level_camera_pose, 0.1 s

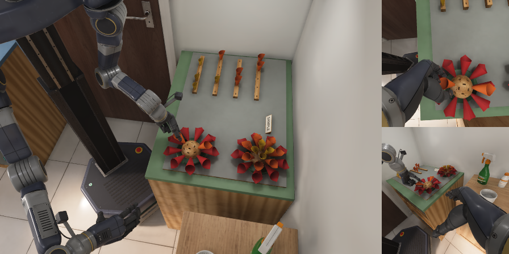R -275 892 289, -4 72 70, 98 -10 16, 96, tips 15 -12 123, 21 106 124, 4 106 125, -13 107 122, -28 104 102. L -92 977 625, 43 76 -48, 11 -58 -81, 22, tips 15 -21 124, 15 -72 125, 7 -44 73, -10 -41 63, -22 -40 56. Base. Camera 1066, -4 83 56, 100 5 0
R431723322496572570598490516096t500500500i500500500m500500500r500500500l500500500 L477744406543576452511442419022t500500500i500500500m500500500r500500500l500500500 B500500500

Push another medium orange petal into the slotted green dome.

L479741408543576452511442419022m500500501r500500502l500500502
